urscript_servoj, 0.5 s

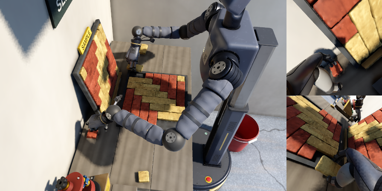R joints 24 35 -23 86 72 -81 -64, 502 -233 54, 0 -3 -100, 17 98 -3, 44, tips 15 17 124, 24 75 126, 6 76 126, -10 43 56, -22 42 51. L joints 44 44 -58 81 45 -48 28, 624 267 54, -1 -3 -100, -99 16 1, 57, tips 15 -11 124, 24 -82 125, 7 -83 126, -10 -40 66, -21 -39 59. Torso joints 799. Base. Camera 327 996 1176, 6 -66 -75, -99 -12 2
servoj([0.4201, 0.6126, -0.3958, 1.5096, 1.2566, -1.4162, -1.1203]) # right
rq_move(139) # right
set_thumb([0.015, 0.017, 0.124]) # right
set_index([0.024, 0.075, 0.126]) # right
set_middle([0.006, 0.076, 0.126]) # right
set_ring([-0.010, 0.043, 0.056]) # right
set_little([-0.022, 0.042, 0.051]) # right
servoj([0.7726, 0.7688, -1.0120, 1.4166, 0.7834, -0.8422, 0.4869]) # left
rq_move(105) # left
set_thumb([0.015, -0.011, 0.124]) # left
set_index([0.024, -0.082, 0.125]) # left
set_middle([0.007, -0.083, 0.126]) # left
set_ring([-0.010, -0.040, 0.066]) # left
set_little([-0.021, -0.039, 0.059]) # left
set_torso([0.799])
set_base([0.000, 0.000, 0.0000])

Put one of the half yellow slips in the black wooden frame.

servoj([0.4402, 0.5831, -0.4583, 1.5417, 1.2754, -1.4757, -1.1896]) # right
rq_move(178) # right
set_thumb([0.018, 0.059, 0.109]) # right
set_index([0.022, 0.054, 0.120]) # right
set_middle([0.006, 0.055, 0.118]) # right
set_ring([-0.010, 0.043, 0.055]) # right
set_little([-0.021, 0.041, 0.051]) # right
servoj([0.8402, 0.6455, -0.9952, 1.2308, 0.6987, -0.9025, 0.5663]) # left
rq_move(106) # left
set_middle([0.007, -0.082, 0.125]) # left
set_little([-0.022, -0.039, 0.059]) # left
set_base([0.000, 0.000, 0.0001])
